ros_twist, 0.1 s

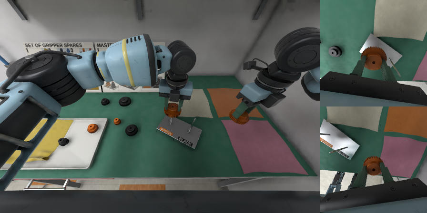R 425 -288 1012, 0 0 -100, 35 -94 0, 37. L 488 -54 969, -1 0 -100, -17 -99 0, 43. Base. Head 0 49. Camera 192 0 1309, 66 0 -75, 0 -100 0

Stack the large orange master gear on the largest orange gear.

right_twist: {linear: {x: 0.000, y: 0.000, z: 0.000}, angular: {x: 0.00, y: 0.00, z: 0.00}}
right_gripper: {position: 0.000}
left_twist: {linear: {x: 0.000, y: 0.000, z: -0.022}, angular: {x: 0.00, y: 0.00, z: 0.00}}
left_gripper: {position: 0.033}
cmd_vel: {linear: {x: 0.000, y: 0.000}, angular: {z: 0.00}}
head: {pan: 0.00, tilt: 0.00}
